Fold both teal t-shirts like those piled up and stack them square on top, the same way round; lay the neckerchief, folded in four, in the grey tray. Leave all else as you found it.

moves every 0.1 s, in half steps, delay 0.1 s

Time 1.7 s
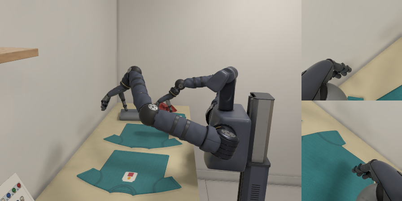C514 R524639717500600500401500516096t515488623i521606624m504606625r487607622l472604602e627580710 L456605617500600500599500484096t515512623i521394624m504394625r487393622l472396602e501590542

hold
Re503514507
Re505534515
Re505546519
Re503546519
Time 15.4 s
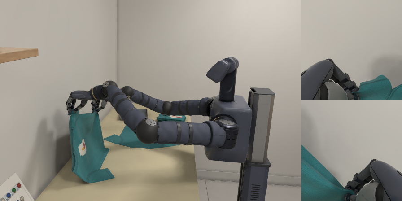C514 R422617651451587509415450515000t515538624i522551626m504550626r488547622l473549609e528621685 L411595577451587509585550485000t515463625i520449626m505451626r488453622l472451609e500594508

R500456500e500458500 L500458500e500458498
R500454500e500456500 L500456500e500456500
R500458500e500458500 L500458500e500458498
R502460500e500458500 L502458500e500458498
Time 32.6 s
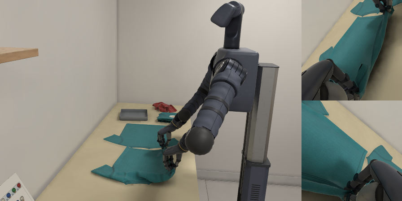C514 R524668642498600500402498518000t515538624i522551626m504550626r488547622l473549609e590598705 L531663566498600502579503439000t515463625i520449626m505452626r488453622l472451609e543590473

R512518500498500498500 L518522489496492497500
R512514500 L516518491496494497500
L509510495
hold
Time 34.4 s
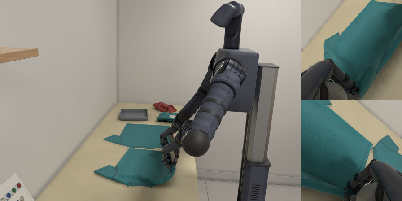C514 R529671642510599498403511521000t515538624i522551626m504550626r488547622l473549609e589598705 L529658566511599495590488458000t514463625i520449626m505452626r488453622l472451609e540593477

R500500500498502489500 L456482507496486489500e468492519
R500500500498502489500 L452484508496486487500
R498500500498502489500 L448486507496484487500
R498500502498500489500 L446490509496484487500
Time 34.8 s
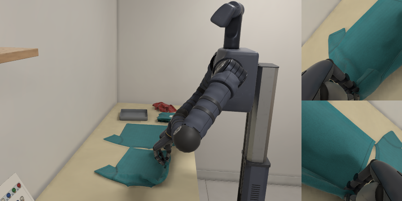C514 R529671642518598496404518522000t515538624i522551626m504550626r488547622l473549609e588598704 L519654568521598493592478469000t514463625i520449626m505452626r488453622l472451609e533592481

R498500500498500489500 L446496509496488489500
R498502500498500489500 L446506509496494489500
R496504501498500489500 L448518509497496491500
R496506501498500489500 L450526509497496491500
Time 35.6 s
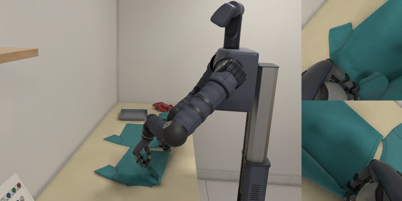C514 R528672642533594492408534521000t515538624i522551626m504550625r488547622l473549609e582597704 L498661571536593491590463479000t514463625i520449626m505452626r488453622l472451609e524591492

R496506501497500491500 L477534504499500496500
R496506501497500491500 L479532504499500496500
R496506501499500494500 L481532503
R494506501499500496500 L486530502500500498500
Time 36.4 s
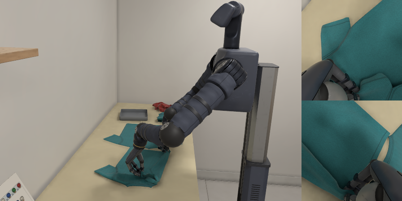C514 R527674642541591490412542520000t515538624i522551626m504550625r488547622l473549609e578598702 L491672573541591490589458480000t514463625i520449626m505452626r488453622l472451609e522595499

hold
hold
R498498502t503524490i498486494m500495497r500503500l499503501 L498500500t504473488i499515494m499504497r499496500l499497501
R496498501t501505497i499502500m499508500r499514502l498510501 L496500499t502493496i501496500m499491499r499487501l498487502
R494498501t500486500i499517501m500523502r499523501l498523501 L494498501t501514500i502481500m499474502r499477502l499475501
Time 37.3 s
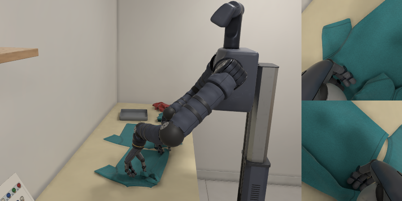C514 R525674642541591490412542520040t515518624i521575626m504571626r487575622l472577610e578598702 L490672573541591490589458480042t515482625i521426626m504424626r487428622l472423610e522595500

R494498501m500504500 L496500501
R494496501l500501500 L494500501r500498500
R494496501t500501500 L494498501
R493498503 L496498501
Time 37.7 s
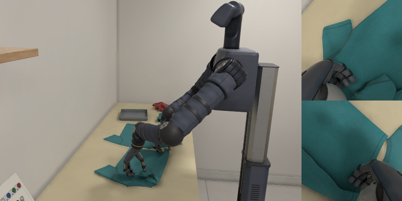C514 R524673642541591490412542520045t515517624i521576625m504576625r488576622l473579609e577598702 L489672573541591490589458480044t515483625i522424625m504424626r488423621l472422609e521595500

R496498501 L496500501
R496496501 L496500501
R494496501 L496498501
R494498501 L496498499
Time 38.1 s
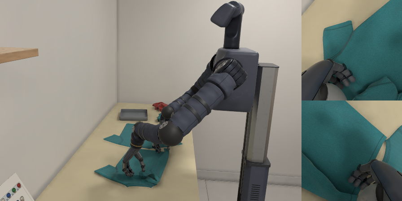C514 R523672643541591490412542520044t515518624i521576625m504576625r488576622l473579609e577598702 L488671573541591490589458480044t515483625i522424625m504424626r488423621l472421609e521595501

R496498501 L494498501
R494488501502500502500 L492490501500500502500
R491480503503500507500 L489480502501500504500
R487472504503500509500 L487470504503500509500
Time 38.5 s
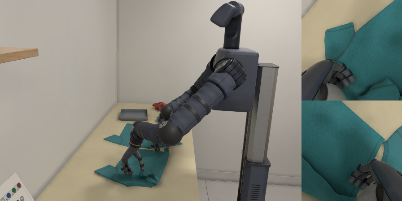C514 R521671643540591491411541520044t515518624i521576625m504576625r488576622l473579609e576597702 L486670574540591490589459480044t515483625i522424625m504424626r488423621l472421609e520594501

R485466503502500511500 L485466503502500511500e492484490
R483464503502500511500 L483464505502500511500
R481462503502500511500 L483462505502500511500
R481464503502500511500 L481462505502500511500
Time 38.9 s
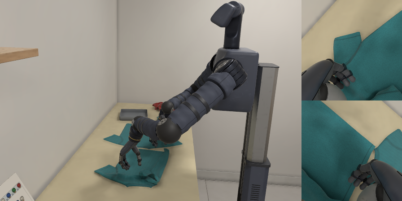C514 R518664644533594493408534521044t515518624i521576625m504576625r488576622l473579609e576595704 L483663575533594492592466479044t515483625i522424625m504424626r488423621l472421609e519591500

R485466503502500511500 L483466503502500511500
R487470502501500508500 L487470504503500509500
R489476502501500506500 L489476504501500506500
R494486501 L493486503
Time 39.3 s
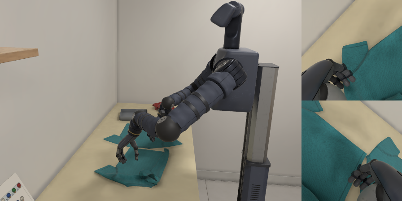C514 R514657645526596494406527521044t515518624i521576625m504576625r488576622l473579609e576594705 L479656576526596494594473479044t515483625i522424625m504424626r488423621l472421609e518589498

hold
hold
hold
R483500503501500504500t500505500i500496500m500495500r500495500l500496500 L481500503502500502500t500494500i499504501m500506500r500505500l500506500
R464502506501500506500 L462500508503500507500
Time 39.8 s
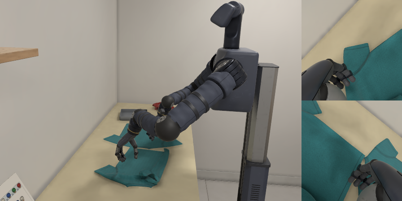C514 R513655645525597494406526522044t515518624i521576625m504576625r488576622l473579609e575593706 L478654576525597494594474479044t515483625i522424625m504424626r488423621l472421609e518589498

R450502509501502506500i500496500m500495500r500495500l500496500e477498492 L449502513503502509500t500494500i500504501m500506500r500505500l500506500
R445504511503502507500t500503500i500496500m500496500r500497500l500496500 L445506513501502508500t500498500i500501500m500501500r500504500
R443506510502500511500t500503500i500496500 L443508514503500509500t500493499i500504499m500502499
R443508510502500511500t500505499i500498500 L441510514502500511500t500499500i500503500m500501500
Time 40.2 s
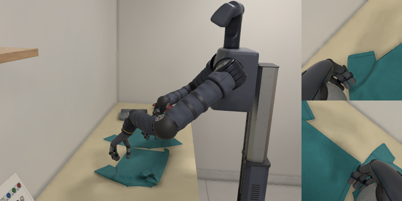C514 R504656647521598495405521523033t515523624i521572625m504570625r488570622l472574609e571593704 L468655578520598495595479478033t515477625i521428626m504430626r488429621l472428609e516589502

R445510513502502511500t500501500i500499500 L441510514502500513500e487498530
R445512511502502513500t500504500i500498500m500498500 L443514512502502513500t500502500i500501500e487498528
R449516511504500513500t500498500i500501500m499500500 L447518511504502511500e491502527
R456518509504500513500t500499500i500500501m500501500 L451520512504500511500
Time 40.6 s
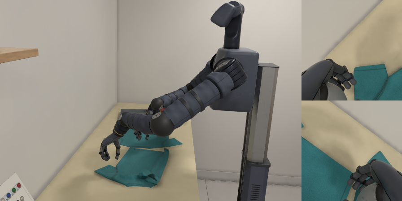C514 R491658649513599497404513524028t515526624i521569625m504568625r488570622l472572609e567595701 L455658581513599496596487477029t515475625i521431626m504431626r488431621l472429609e513589509

R462520508502502511500m500501500 L456522510502500513500
R468524507502500511500 L462526508502500511500
R472532507503500509500 L468532507503500509500
R479540504501500506500i500500499 L475538506503500509500
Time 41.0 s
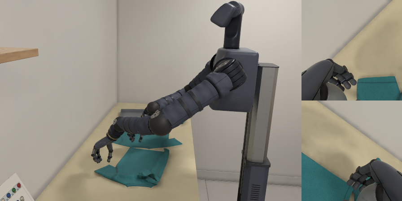C514 R482663651505600499403505524029t515525624i521569626m504569625r488570622l472572609e565597697 L445663584505600499597495476029t515476624i521431625m504431626r488431621l472429609e512590516

R483540503501500506500 L479542504501500506500
R489536504 L485538503501500504500
R495526503 L491526503
R500518502500500502500e497502495 L498518500
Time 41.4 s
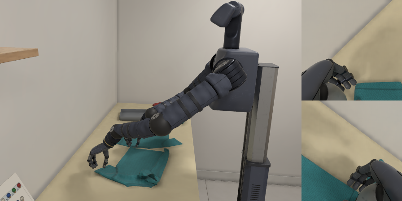C514 R478671652501600500403501524029t515525624i521569625m504569625r488570622l472572609e564601693 L440671585501600500597499476029t515476624i521431625m504431626r488431621l472429609e513593523

R500518498 L502518500500500502500
R500518500 L502520500
R500518498 L500518500
R500516500 L498514500
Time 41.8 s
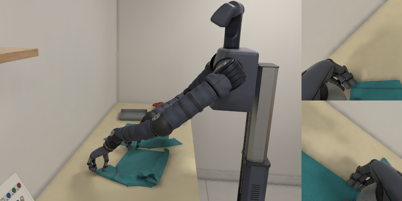C514 R478676653500600500403500524029t515525624i521569625m504569625r488570622l472572609e564602692 L439676585500600500597500476029t515476624i521431625m504431626r488431621l472429609e514595525

L500508500
hold
Ri500501500r500497500l500497500
Rt500504500i500499500m500499500r500495500l500494500
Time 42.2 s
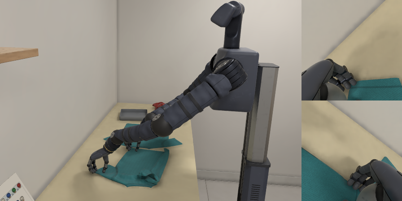C514 R477677652500600500403500524029t515525624i521569625m504569625r488570622l472572609e564602691 L439677585499600500597500476029t515476624i521431625m504431626r488431621l472429609e514596527

Rt501509498i500496499m500498499 Lt500496500i500504500m500505500r500504500l500504500
R502504500t501518495i500491498m500495499r500497500 L502504498t500495500i500505500m500506500r500505500l500505500
R504506499t502526491i499486497m500492498r500498500l500498500 L504506499i500505500m500506500r500505500l500505500
R507504497i499488497r500498500 L506506499t500496500i500505500m500506500r500505500l500505500
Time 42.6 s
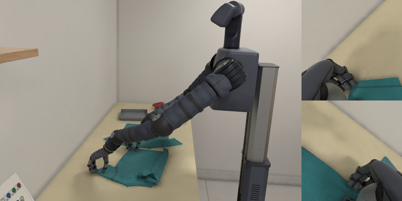C514 R478678653500600500403500524017t516534622i521565624m504566624r488565622l472566609e564602691 L439677585499600500597501476023t515473624i521434625m504435626r488434621l472432609e515596526

R507502497t501513495i500491498m500494499r500497500l500497500 L507506497t500496500i500505500m500506500r500505500l500505500
R504502499t501509496i500490497m500495499r500496500l500496500 L507506497t500496500i500505500m500506500r500505500l500505500
R504502501t501509496i500489496m500495499r500496500l500496500 L509506497t500496500i500505500m500506500r500505500l500505500
R506502499t501510496i499488496m500496499r500496500l500496500 L509506497t500496500i500505500m500506500r500505500l500505500
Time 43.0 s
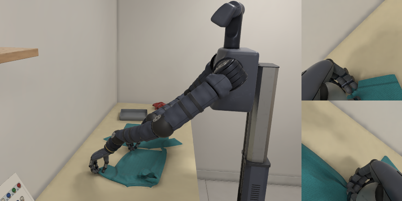C514 R479678652500600500403500524000t516548618i521560624m504559623r488561622l472563610e565603691 L440677585499600500597501476012t515468624i521440625m504442626r488440622l472438609e515596525

R506502499m500496500r500497500 L507506497t500496500i500505500m500506500r500505500l500505500
R506502499t502511496i500487496r500497500l500498500 L507506497t500496500i500505500m500506500r500505500l501505500
R506504499t502512495m500496499l500498500 L509506497t500495500i500505500m500506500r500505500l501505500
Ri500485495m501495498r500498500l500497500 Lt500495500i500506499r500505500l500505500
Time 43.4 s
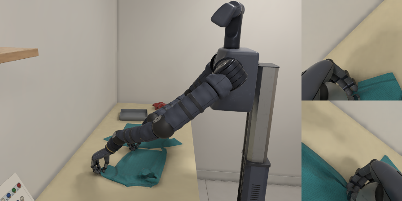C514 R480678652500600500403500524000t516549619i520559624m504556624r488557622l472559610e566603692 L442677584499600500597501476001t515464624i521446626m504449626r488446622l472444609e515596524

R502504500t502513494m501495498r500498500 Lt500494500i500506499r500505500l500505500
Rr500498500l501498500 Lt500492500
Ri498485494m500495498r500498500 Lt501486495i499507497m501505497
Rt501514493i498484494m500494498l500499500 Lt502475489i498514494m501508495
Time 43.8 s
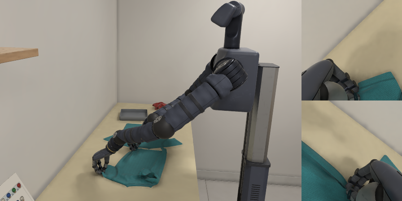C514 R481678652499600500403500524000t517549619i522559625m505555624r488554622l472556610e566603692 L442677584499600500597501476000t515462626i521448626m503451627r487452622l472450609e516597523

Rl500499500 Lt504466483i498520491m501511494
Rr500499500
Rt502515493i499484494m500494498l500499500
Rr500499500 Lm503509495
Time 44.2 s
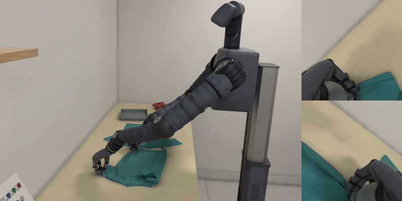C514 R481678652499600499403500524000t516549620i521558625m504554624r488553622l472555610e566603692 L442677584499600500597501476000t514462625i520449626m502453626r488453622l472451609e516597523

Ri499483494r500499500l500499500 L500506500
R502500500502502500500t502516492m501494497r500498500l500499500 L502498500500500502500
R502496500501502504500l500498500 L504486501501500504500
R502490500501500506500t502517491i499483493m501494497 L506472499503500507500m500510494e499494469
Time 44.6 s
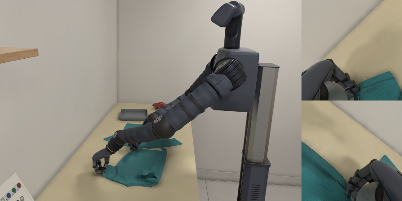C514 R481677652499600500403499524000t516549620i521558626m504553624r488552622l472554610e566603692 L443677584499600500597501476000t515461625i521449626m505452626r488453622l472451609e516597523

R504484499503500509500 L511462498503500509500e500492464
R507480497504500511500 L517458497502500511500e505496460
R509482497502500513500 L521458496502500511500e511498459
R508486499502500513500 L525460494502500513500t503467484e513500460
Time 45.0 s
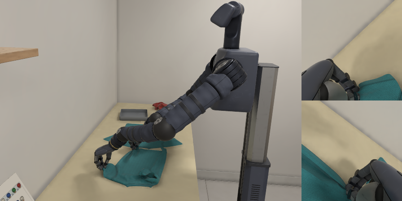C514 R481674651493600502403493524000t517549620i521558626m504553624r488551622l472552610e569603693 L445670584493600502597508476000t516461625i521448626m507452627r488453622l472451609e516596515

R509486497504500513500 L527460495504500513500
R513488496503500515500 L534462494503500515500
R517490497505500517500i499482493 L540462491503500517500
R519490497505500517500 L548464490505500517500
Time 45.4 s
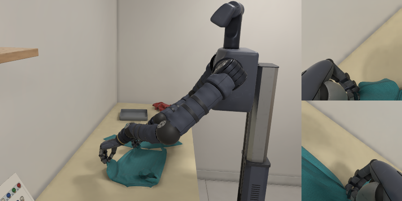C514 R483671651483598504405482524000t517549620i521558626m504553624r488550622l472552610e574604694 L450661583482598504596518477000t516461625i521448626m507452627r488453622l472451609e520596506

R519490495503500517500 L551466489505500515500
R519494497503500515500m500493497r500499500e522502504 L551472489503500515500
R519496495503500515500 L549476488503500515500
R517498497504500513500 L546480490502500513500e524502470
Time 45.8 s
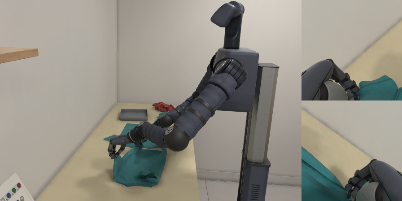C514 R487669650471595507407470523000t517549620i521558626m504553624r488550622l472552610e579606695 L461653580470595507593530478000t516461625i521448626m507452626r488453622l472451609e527598497

R517500497502500511500t502518491l500499500 L542482491503500509500
R511498498 L525490494501500504500
L509498497500500502500
Ri499481492 L500500500
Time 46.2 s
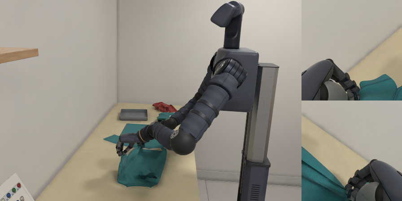C514 R490669650464593509410463523000t517549621i521558626m504552624r488550622l472551610e583607695 L469649578464593509590537478000t516461625i521448626m507452626r488453622l472451609e531599492

Rr500499500
hold
hold
hold
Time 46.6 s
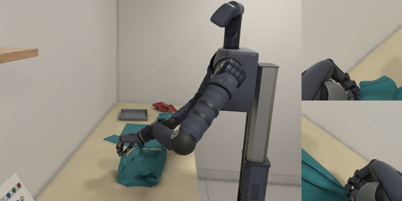C514 R490669650464593509410463523000t517549621i522558626m504550623r488549622l472551610e583607695 L469649578463593509590538478000t516461625i521448626m507452626r488453622l472451609e532599492

hold
hold
hold
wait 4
R506500499501500504500 L515502497501500504500
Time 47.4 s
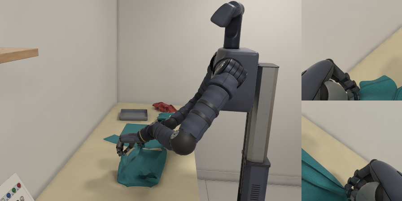C514 R490669650464593509410463523000t517549621i522558626m504549623r488549622l472551610e583607695 L469649578463593509590538478000t516461625i521448626m507452626r488453622l472451609e531599492

R511502498503500509500 L532504493503500507500
R515502497502500511500 L544506491503500509500
R517502497502500511500 L546508490502500513500
R517504497504500513500 L549512488502500514500
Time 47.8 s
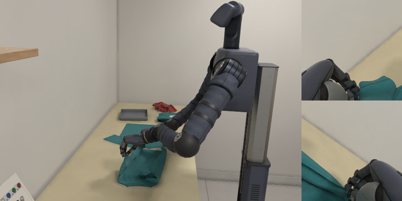C514 R491669650459591510412458522000t517549621i522558626m504549623r488549622l472551610e585608694 L474650577460591510588542479000t516461625i521448626m507452626r488453622l472451609e536601490

R517504497504500513500 L551516489504500513500e535512484
R515504497503500515500 L551518489504500513500e535510486
R515506497503500515500 L551522489503500515500e537512488
R515508497503500515500 L549524488504500513500
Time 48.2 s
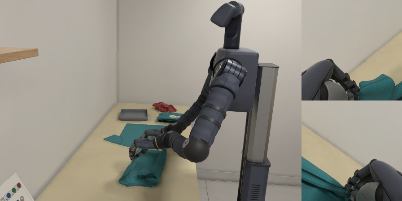C514 R494669649450586513417449521000t517549621i522558626m504549623r488549622l472551610e589609693 L485653575451586512584551480000t516461625i521448626m507452626r488453622l472451609e544604486

R515508497504500513500 L546528490502500511500
R513508496502500511500t501518491 L540530491502500511500
R511510498502500511500 L538534492503500509500
R509510497502500511500 L534536492503500509500
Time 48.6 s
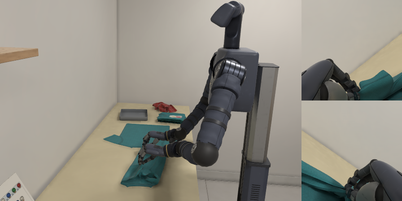C514 R497671648442580515422441520000t517549621i522558626m504549623r488549622l472551610e592611691 L495659572443581514579559481000t516461625i521448626m507452626r488453622l472451609e551607485

R509510497502500511500m500497499 L530534493501500508500
R506508499503500509500 L523532496501500506500
R506506499503500507500l500499500 L517526497501500504500
R502504498 L511516498
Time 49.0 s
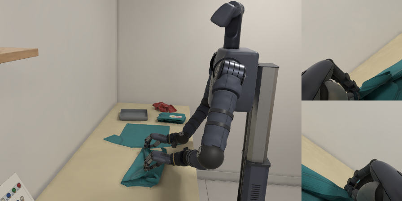C514 R499673648436575516427434518000t515553619i522556626m504549623r488549622l472551610e593613689 L501666571438577515575564482000t516461625i521448626m507452626r488453622l472451609e556610486

R500502500500500502500
hold
hold
hold
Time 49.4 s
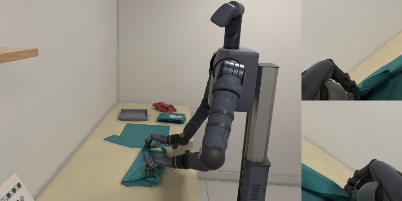C514 R499673648435574516428433518000t515553619i522556626m504549623r488549622l472550610e594613688 L502668571438577515575564482000t516461625i521448626m507452626r488453622l472451609e557610487

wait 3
R496500501 Le492498501
R489500502 L500502500
R484502501 L500504500
R481502503 L504506499
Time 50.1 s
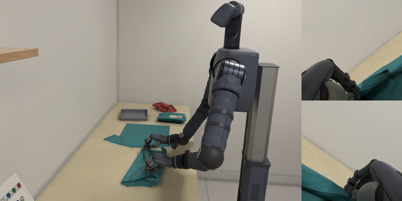C514 R498673648435574516428433518000t515553619i522556626m504549623r488549622l472550610e593613688 L502668571438577515574564482000t516461625i521448626m507452626r488453622l472451609e556610487

R483502503
R487502502 L502502500
R494500501
hold
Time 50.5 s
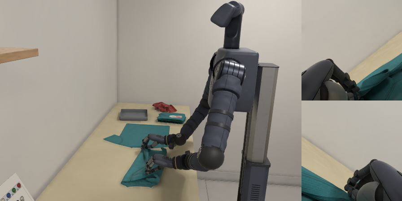C514 R494674649435574516428433518000t515553619i522556626m504549623r488549622l472550610e591614687 L502669571438577515575564482000t516461625i521448626m507452626r488453622l472451609e556610487

hold
R500500500
Rt503512493i498485494m501498499r500501500l500501500 Lt503469485i498518492m498509494r500499500l500499500
R502498500t501499499i498494497m500506501r499508501l498508501 L502498498t501484493i499506497m498499497r499492501l499493501
Rt500479504i499508500m499517503r499515501l499517501 Lt500506498i500489500m498487499r499482501l497483501
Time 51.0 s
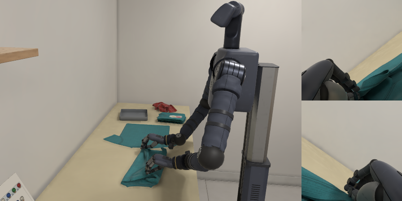C514 R494674649435574516428433518000t516553619i523555626m504549623r488549622l472551610e591614687 L502669571438577515575564482000t516461625i522448626m505451626r487452622l472450609e556610487

R504498499t499471505i499513500m500522503r500520501l501520500 L504498499t499517500i499484500m500476502r499480501l500479500
R502496498t500474505i500510500m500517502r501512499 Lt500520500i500482499m500481500r501488499l501487500
R502496500t500486502i499509500r501508499l501508499 L502496500t500513500i500488499r501492499l501492499
R502496500r500504499 L502496500t500504500i500495500m500498499r501495499l501496499
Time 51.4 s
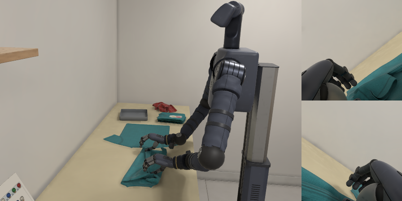C514 R495673648435574516428433518027t515526624i522567625m504570626r488568622l472571610e591613687 L503668570438577515575564482030t515476624i521431625m504430626r487433622l472430610e557610487

R504498499t500497500l500501499 L502496498i500499500
R504498499t500497500 L504498499i500501500l501498500
R504498501 L504498501
R508494499498498498500 L509490497500502498500
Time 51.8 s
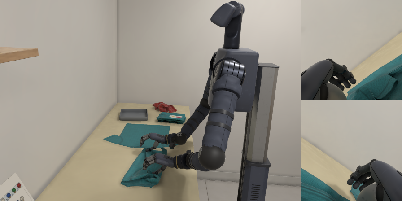C514 R495672648435574516428433518033t515523624i521571625m504571626r488572622l472573609e592613688 L504668570438577515575564482033t515477624i521429625m504429625r488428621l473426609e557610487

R519484497497498491500 L522476488499506494500
R527474497498496487500e513478533 L530466479496510487500
R533466496497494483500t500501500 L523462476495514485500
R534464494497492481500t500501500 L510460477493518484500
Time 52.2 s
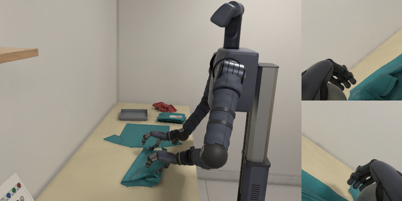C514 R500668648440579514423438517034t515522624i521571625m504571626r488572622l472573609e594611692 L509662567444581517578559477033t515477624i521429625m504429625r488428621l473426609e557606481

R530466489498488479500 L500462476493522484500
R523466482497484481500 L496464475493524484500
R519466473497484481500 L496466475493524484500
R518470469499484482500 L496472477493524484500
